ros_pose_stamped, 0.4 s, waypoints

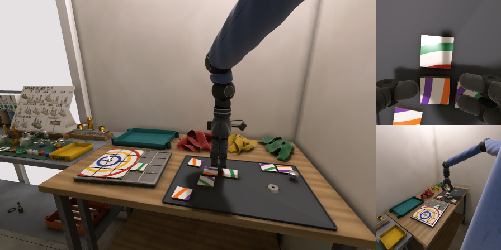R 782 -333 63, 0 1 -100, -94 -35 0, 51, tips 0 -37 161, 15 36 162, -15 36 162. Base. Camera 225 -571 390, 79 54 -29, 56 -83 -1
pose: {position: {x: 0.7820, y: -0.3332, z: 0.0633}, orientation: {x: -0.820, y: 0.572, z: 0.003, w: 0.001}}
gripper: {position: 0.0507}
thumb: {thumb_x: 0.0000, thumb_y: -0.0371, thumb_z: 0.1606}
index: {index_x: 0.0152, index_y: 0.0361, index_z: 0.1624}
middle: {middle_x: -0.0152, middle_y: 0.0361, middle_z: 0.1623}
base: {forward: 0.0000, left: 0.0000, turn_left: 0.000}

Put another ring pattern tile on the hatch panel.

pose: {position: {x: 0.8014, y: -0.3691, z: 0.0267}, orientation: {x: -0.816, y: 0.578, z: -0.002, w: 0.003}}
gripper: {position: 0.0504}
thumb: {thumb_x: 0.0000, thumb_y: -0.0373, thumb_z: 0.1607}
index: {index_x: 0.0152, index_y: 0.0360, index_z: 0.1625}
middle: {middle_x: -0.0152, middle_y: 0.0360, middle_z: 0.1624}
